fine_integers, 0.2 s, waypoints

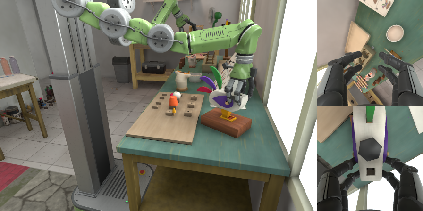R 689 -74 148, 0 0 -100, 56 83 0, 59, tips 19 -36 146, 18 39 146, -18 31 146, -18 -28 146. L 388 626 320, 49 30 -82, -70 -43 -57, 40, tips 18 28 146, 18 -28 147, -18 -28 146, -18 28 146. Base. Camera 611 -917 490, -27 87 -41, 96 28 -4
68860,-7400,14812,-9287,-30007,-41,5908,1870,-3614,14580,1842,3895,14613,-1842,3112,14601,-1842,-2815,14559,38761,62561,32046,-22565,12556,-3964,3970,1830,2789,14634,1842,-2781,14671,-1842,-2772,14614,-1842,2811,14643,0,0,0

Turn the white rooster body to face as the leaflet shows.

68855,-9489,14809,-11992,-29027,-19,4439,1877,217,13148,1842,-1459,12257,-1842,-1561,12249,-1842,1699,12137,38736,62562,32061,-22566,12555,-3961,4005,1830,2797,14632,1842,-2837,14662,-1842,-2782,14608,-1842,2821,14637,2,8,4
